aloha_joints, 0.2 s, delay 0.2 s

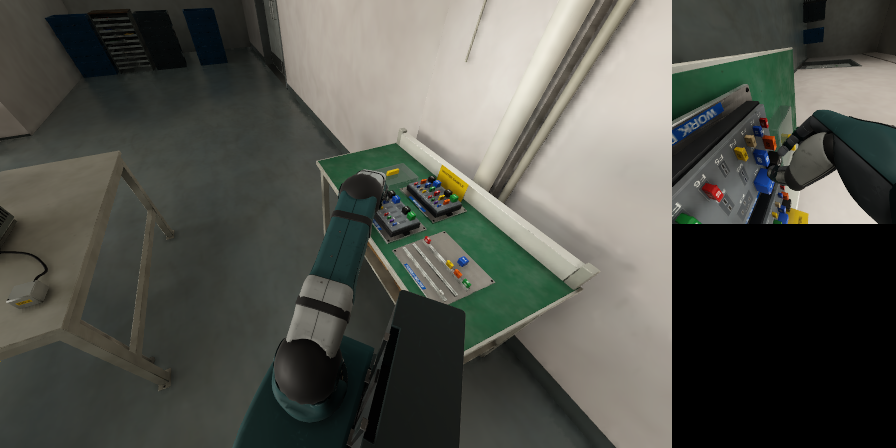R joints 86 64 68 -9 -56, 91 -788 897, -47 -51 -72, 71 -71 4, 9, tips 15 30 124, 15 64 125, 7 44 72. Torso joints 665. Base. Head -68 46. Camera -30 98 1618, 26 -64 -72, -93 -38 0
[1.507, 1.121, 1.183, -0.153, -0.975, 0.10, 0.015, 0.030, 0.124, 0.015, 0.064, 0.125, 0.007, 0.044, 0.072, 0.665, 0.000, 0.000, 0.000, -1.184, 0.804]

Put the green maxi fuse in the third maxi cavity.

[1.511, 0.933, 1.495, -0.218, -0.980, 0.10, 0.015, 0.030, 0.124, 0.015, 0.064, 0.125, 0.007, 0.044, 0.073, 0.665, 0.000, 0.000, 0.000, -1.182, 0.804]
